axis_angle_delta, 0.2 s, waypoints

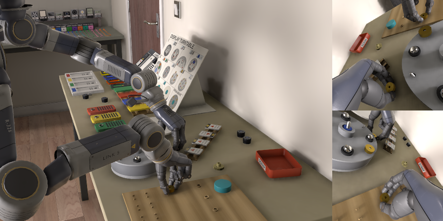R 495 -162 21, 0 0 -100, 71 71 0, 18, tips 15 29 124, 24 62 126, 6 62 124, -10 40 65, -21 39 59. L 539 79 15, 0 0 -100, -71 71 0, 17, tips 15 -30 124, 24 -62 125, 6 -63 125, -10 -40 65, -21 -39 59. Base. Camera 344 -1062 596, 15 92 -36, 99 -17 -2

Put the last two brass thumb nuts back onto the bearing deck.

right position: 0.0 0.0 0.1; gripper: 0.2; thumb: 0.2 1.4 -0.4; index: -0.1 -0.8 -0.3; middle: 0.0 -0.4 -0.2; ring: 0.0 0.0 -0.3; little: 0.0 0.0 -0.3
left position: 0.0 0.0 0.0; gripper: 0.1; thumb: 0.1 -1.4 -0.4; index: -0.1 0.7 -0.2; middle: 0.0 0.5 -0.2; ring: 0.0 0.0 -0.3; little: 0.1 0.0 -0.3
base: 0.0 0.0 0.0
